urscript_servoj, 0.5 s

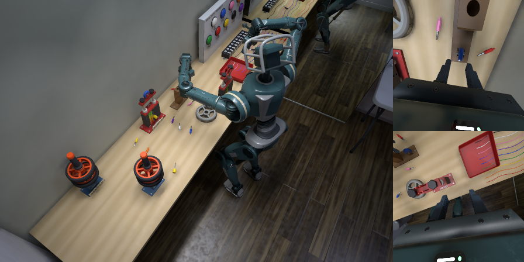R joints 143 55 -102 124 -60 94 61, 337 -199 381, 24 2 -97, 11 -99 1, 50. L joints 88 20 -91 64 88 -89 -36, 575 127 133, 0 3 -100, 99 17 0, 35. Torso joints 370. Base. Camera -563 1029 1521, 44 -38 -81, -67 -74 -1
servoj([2.4973, 0.9604, -1.7827, 2.1573, -1.0431, 1.6372, 1.0656]) # right
rq_move(138) # right
servoj([1.5342, 0.3480, -1.5852, 1.1232, 1.5328, -1.5566, -0.6278]) # left
rq_move(173) # left
set_torso([0.370])
set_base([0.000, 0.000, 0.0000])

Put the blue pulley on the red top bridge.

servoj([2.4733, 1.1184, -1.7204, 2.1876, -1.0341, 1.6637, 0.6879]) # right
servoj([1.5037, 0.3258, -1.5815, 1.0560, 1.5225, -1.5156, -0.5560]) # left
set_base([0.000, 0.000, 0.0001])
